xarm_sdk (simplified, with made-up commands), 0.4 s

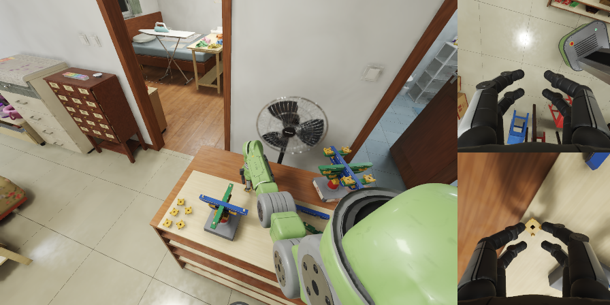R 572 -366 886, 0 0 -100, -98 19 0, 26, tips 18 -21 147, 18 21 147, -18 21 147, -18 -20 147. L 328 498 1045, 0 0 -100, -55 -84 0, 31, tips 18 24 146, 18 -23 146, -18 -24 147, -18 24 146. Base. Head -25 45. Camera 107 -34 1678, 64 -30 -70, -42 -91 0
right.set_servo_cartesian([572.0, -366.0, 886.3, 180.0, 0.1, -100.7])
right.set_gripper_position(173)
right.move_thumb(18.5, -20.9, 146.6)
right.move_index(18.4, 20.8, 146.8)
right.move_middle(-18.4, 20.6, 146.8)
right.move_ring(-18.4, -20.5, 146.5)
left.set_servo_cartesian([327.7, 498.3, 1045.3, -179.9, 0.0, -33.2])
left.set_gripper_position(210)
left.move_thumb(18.1, 23.8, 146.5)
left.move_index(18.4, -23.4, 146.4)
left.move_middle(-18.4, -24.1, 146.6)
left.move_ring(-18.4, 23.6, 146.5)
base.move(0.0, 0.0, 0.0)
head.move(-25.1, 44.6)

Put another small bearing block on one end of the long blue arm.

right.set_servo_cartesian([573.4, -367.8, 858.6, 180.0, 0.1, -100.7])
right.set_gripper_position(171)
right.move_thumb(18.5, -20.5, 147.0)
right.move_index(18.4, 21.0, 146.9)
right.move_middle(-18.4, 20.9, 146.9)
right.move_ring(-18.4, -20.6, 146.8)
left.set_servo_cartesian([327.8, 498.3, 1045.3, -179.9, 0.1, -33.2])
left.set_gripper_position(214)
left.move_index(18.4, -23.5, 146.3)
left.move_middle(-18.4, -24.2, 146.5)
left.move_ring(-18.4, 23.3, 146.4)
base.move(0.0, -0.1, 0.0)
head.move(-25.0, 44.6)
